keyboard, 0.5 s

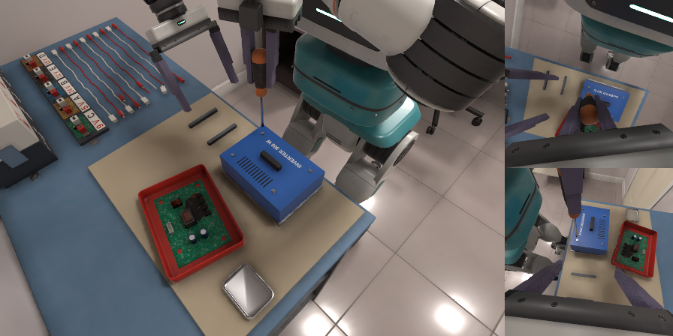R -120 441 527, 34 87 -37, -74 0 -67, 127. L -1 368 475, 0 100 1, 92 1 -38, 29. Base. Camera 614, -4 82 57, 100 5 0

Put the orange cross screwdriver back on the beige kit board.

L> d4 r12 s9 i2 e4 j5 x29
